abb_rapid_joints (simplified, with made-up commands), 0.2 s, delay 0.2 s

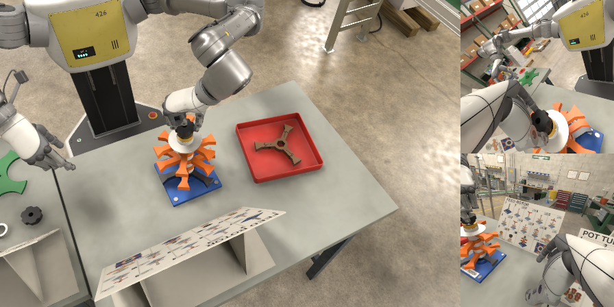R joints 106 85 -92 109 -75 45 -131, 581 -189 227, -4 42 -91, 100 9 0, 39, tips 12 13 134, 16 89 136, 7 47 80, -11 44 71. L joints 98 48 -62 74 135 -94 -62, 636 100 255, 0 0 -100, 50 87 0, 28, tips 13 -18 134, 16 -76 135, 7 -49 68, -12 -46 60. Torso joints 554. Base. Camera 1185 -100 997, -47 30 -83, 46 89 6
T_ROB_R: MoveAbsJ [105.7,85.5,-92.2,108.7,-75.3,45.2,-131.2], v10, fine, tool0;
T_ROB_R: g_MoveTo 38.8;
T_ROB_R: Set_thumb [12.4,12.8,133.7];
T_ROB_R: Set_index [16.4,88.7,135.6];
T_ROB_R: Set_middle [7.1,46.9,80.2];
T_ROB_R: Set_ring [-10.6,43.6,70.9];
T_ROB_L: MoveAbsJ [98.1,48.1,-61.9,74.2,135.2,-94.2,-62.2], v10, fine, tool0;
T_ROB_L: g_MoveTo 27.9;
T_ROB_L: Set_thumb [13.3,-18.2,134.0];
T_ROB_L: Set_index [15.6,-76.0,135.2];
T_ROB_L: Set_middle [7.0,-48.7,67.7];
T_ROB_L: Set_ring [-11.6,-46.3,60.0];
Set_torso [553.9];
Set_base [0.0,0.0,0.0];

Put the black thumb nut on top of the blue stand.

T_ROB_R: MoveAbsJ [105.7,85.5,-92.2,108.7,-75.2,45.2,-131.3], v10, fine, tool0;
T_ROB_R: Set_thumb [12.1,12.9,133.7];
T_ROB_R: Set_index [16.4,88.9,135.6];
T_ROB_R: Set_middle [7.1,46.9,80.3];
T_ROB_R: Set_ring [-10.6,43.6,71.0];
T_ROB_L: MoveAbsJ [98.1,48.1,-61.8,74.0,135.3,-94.5,-62.4], v10, fine, tool0;
T_ROB_L: g_MoveTo 25.8;
T_ROB_L: Set_thumb [13.3,-18.7,134.0];
T_ROB_L: Set_index [15.4,-76.7,135.4];
T_ROB_L: Set_middle [7.1,-47.9,67.8];
T_ROB_L: Set_ring [-11.6,-46.3,59.9];
Set_base [-0.1,0.0,0.0];
